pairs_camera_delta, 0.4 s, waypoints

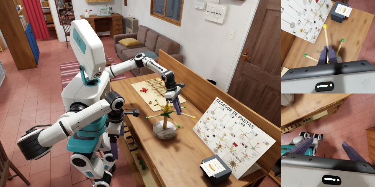R -104 243 816, -1 83 56, -10 56 -82, 128. L 252 122 1111, 34 89 31, -58 46 -67, 9. Base. Camera 949, 1 -83 -56

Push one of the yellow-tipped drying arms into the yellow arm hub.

R: position x=+0 y=+0 z=+0 rotation rx=-0.1 ry=+0.0 rz=+0.0 | L: position x=-12 y=-6 z=+6 rotation rx=-1.7 ry=+1.2 rz=-1.8 grip=-8 | base forward=+0 left=+0 turn_left=+0.0
